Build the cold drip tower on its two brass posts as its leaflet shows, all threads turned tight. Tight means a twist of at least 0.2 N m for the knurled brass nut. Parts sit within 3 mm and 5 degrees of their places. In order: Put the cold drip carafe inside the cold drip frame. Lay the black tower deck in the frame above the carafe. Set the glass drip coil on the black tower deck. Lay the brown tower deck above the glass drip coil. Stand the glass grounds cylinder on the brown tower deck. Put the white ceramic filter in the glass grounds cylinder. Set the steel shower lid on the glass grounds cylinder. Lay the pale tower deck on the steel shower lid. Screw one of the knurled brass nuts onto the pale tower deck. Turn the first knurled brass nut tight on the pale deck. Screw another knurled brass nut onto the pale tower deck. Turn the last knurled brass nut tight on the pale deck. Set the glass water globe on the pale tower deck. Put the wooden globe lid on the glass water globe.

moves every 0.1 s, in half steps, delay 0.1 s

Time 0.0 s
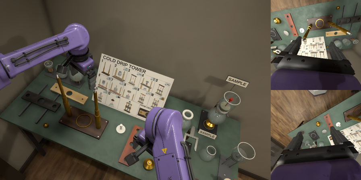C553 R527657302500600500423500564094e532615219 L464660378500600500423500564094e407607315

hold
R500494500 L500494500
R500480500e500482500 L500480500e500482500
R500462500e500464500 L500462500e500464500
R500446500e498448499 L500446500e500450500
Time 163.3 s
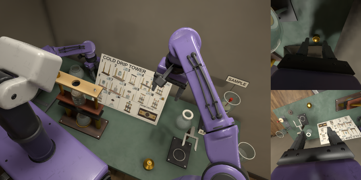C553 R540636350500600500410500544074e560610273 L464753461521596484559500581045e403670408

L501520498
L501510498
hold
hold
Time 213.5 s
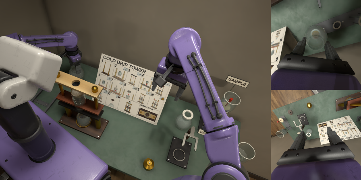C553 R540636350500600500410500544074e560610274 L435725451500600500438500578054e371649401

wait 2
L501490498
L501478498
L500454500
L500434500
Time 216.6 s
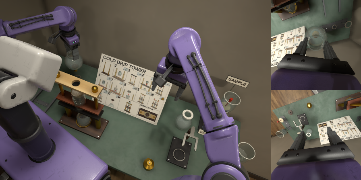C553 R540636350500600500410500544074e560610274 L440678433500600500434500575055e366638396

L523368425500504500500
L523368425500506500500
L523374421500506500500e523430476
L526382413e525430473
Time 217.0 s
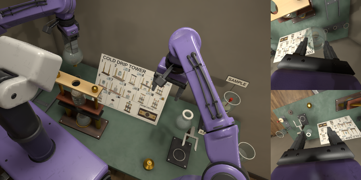C553 R540636350500600500410500544074e560610274 L445655420500600500436500577055e369627393

L527400398500504500500
L529414387
L530432378
L528444377e522452471
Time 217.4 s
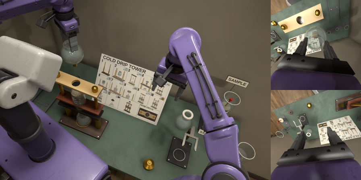C553 R540636350500600500410500544074e560610274 L450638402500600500437500578055e373614387

L524462391e522470485
L520478414e522486499
L514492445e515494502
L507500469497500501500
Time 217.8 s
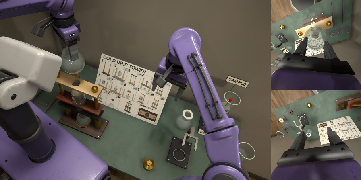C553 R540636350500600500410500544074e560610274 L454631383499600501438499578055e376608384

hold
L500502496
hold
hold
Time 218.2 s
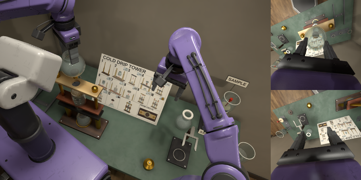C553 R540636350500600500410500544074e560610274 L455632381499600500437500578055e377607384

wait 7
L498500499
L498504499499500502500
L498514499497500505500
L497524501496500507500
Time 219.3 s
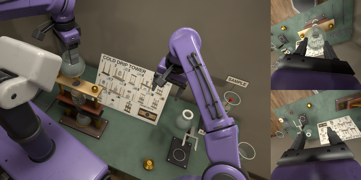C553 R540636350500600500410500544074e560610274 L455633381499600499437500578055e377608384

L499536502
L499542502496502502500
L500540500
L498534499
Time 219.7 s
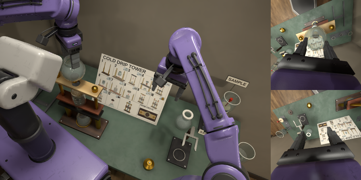C553 R540636350500600500410500544074e560610274 L455639381496600497438500578055e377609386

L498520499
hold
L501500498
hold
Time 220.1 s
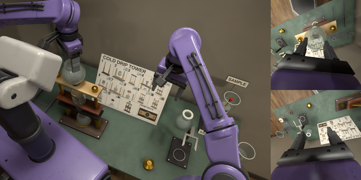C553 R540636350500600500410500544074e560610274 L454643381496600496438500579055e376612387

hold
L500498500
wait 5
L500500500
L500502500e503504506
L500506500501498503500e503506506
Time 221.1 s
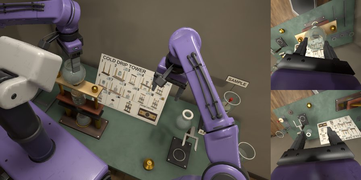C553 R540636350500600500410500544074e560610274 L454643381496600496438500579055e376612387

L500508500e503506506
L500510500e501504503
L501510498
L499510497
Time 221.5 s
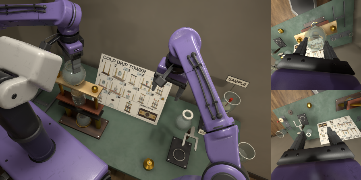C553 R540636350500600500410500544074e560610274 L455645381494600497437499578055e377613389

L498510499
L500510500
L500510500
L500512500
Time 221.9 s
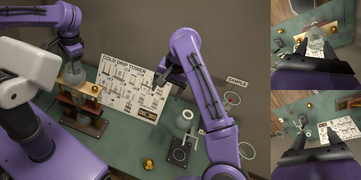C553 R540636350500600500410500544074e560610274 L455647381495600497437499578055e376613389

L500512500
L500508500
L498506499
L498504499
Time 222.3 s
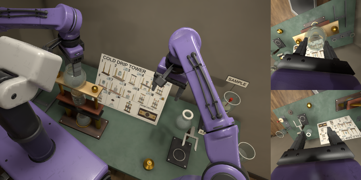C553 R540636350500600500410500544074e560610274 L455649381495600497437499578055e376615390

hold
hold
L500498500500500500500
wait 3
R505506496500498500466 L500498500500500500515
R510514492501494498500 L500500500
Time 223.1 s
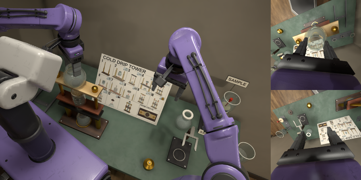C553 R540636350500600500410500544074e560610274 L455649381495600497437500578055e376615390

R524534479504486498500 L500498500
R537554468506476497500 L500494500
R554578455511466497500 L499480506
R565594445511460497500e555602426 L497468517
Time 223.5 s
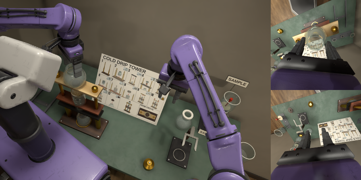C553 R544641347501600502407500537040e564615269 L454649381495600497437500578070e376615390

R572604440513456498500 L487462541501498498500
R573608439513454498500 L478464568501494498500
R573610439514454499500 L470476598502492497500
R569608438514454499500 L469492621505492496500e485530514
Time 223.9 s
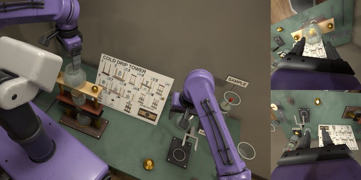C553 R557659337501599511401499511040e573634254 L453643388496600497436500577070e374614388

R570608437514454499500 L475512634505492496500e493540524
R570608437516452500500 L485526637505492496500e504540528
R570610437519452504500 L496536630e515534530
R568610436520452505500 L501538617503496499500e521530528
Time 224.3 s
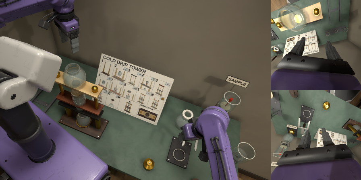C553 R569679326496598520402500482040e571650234 L448643410499600498433501574070e373620392

R566608435522454506500 L503534590
R565608434523454509500 L504526565
R564610438520456509500 L504514537
R563616444514458508500 L502508517503500499500
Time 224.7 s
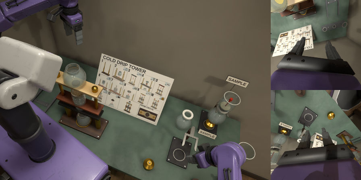C553 R582699314484594530411499454040e562657219 L448649428499600498431501573070e377624396

R565620452510460503500
R563622460506460501500
R561616466503462499500
R556606472500466500500
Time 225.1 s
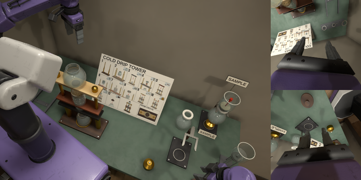C553 R594721305471591531426500433040e562658220 L448650430500600499431500573070e377625396

R544582480498474499500
R531558486499482497500
R517532494499490497500 L500500500
R508514498
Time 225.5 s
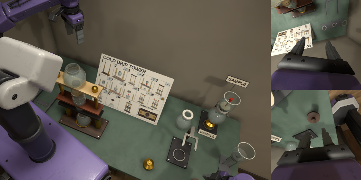C553 R602737301466590526439499421040e568658229 L448650430500600500431500573070e377625396

hold
hold
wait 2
R499500502
hold
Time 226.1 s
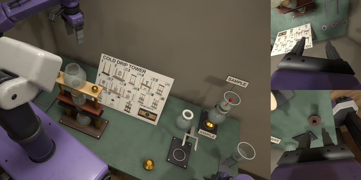C553 R603739301466591525440500420040e569658230 L448650430500600499431500573070e377625396

hold
R500500500
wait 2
R499508502
R496518502
R494540506502498501500
R490558508
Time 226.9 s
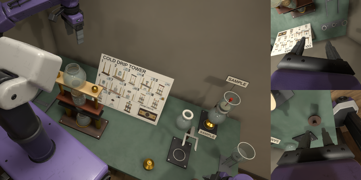C553 R603741301466591525440500420040e569658231 L448650430500600500431500573070e377625396

R490562508
R490554508
R495534504
R496518502
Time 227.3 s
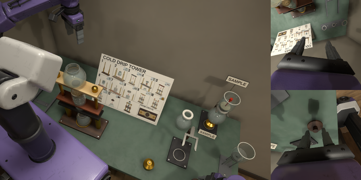C553 R602751302465590525441500419040e571659235 L448650430500600500431500573070e377625396

hold
hold
hold
R500500500500500500469
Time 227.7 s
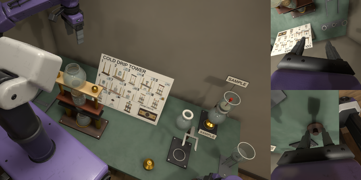C553 R601753303466590525441500419040e571660236 L448650430500600500431500573070e377625396

hold
hold
hold
R500496500
R500492500
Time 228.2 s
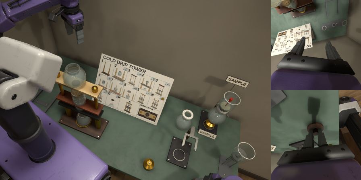C553 R601753303466590525441500419018e571660236 L448650430500600499431500573070e377625396

R500480500
R500464500
R500454500
R498456499
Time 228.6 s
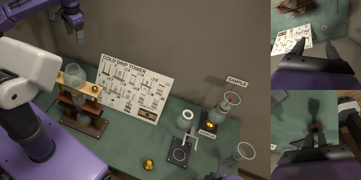C553 R601750303466590525441500419018e571659234 L448650430499600499431500573070e377625396

R500466500
R499480502
hold
hold
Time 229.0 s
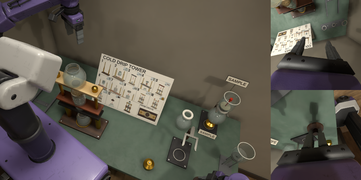C553 R601743303466590525441500419018e569658232 L448650430500600499431500573070e377625396

hold
R495494501
R485486505
R468468516500502500500
R448452525
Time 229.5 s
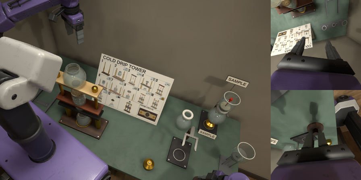C553 R600742303466590525441500419018e569658231 L448650430499600499431500573070e377625396

R425432537500502500500
R409418544500504500500
R399410550500504500500
R398406551499504502500
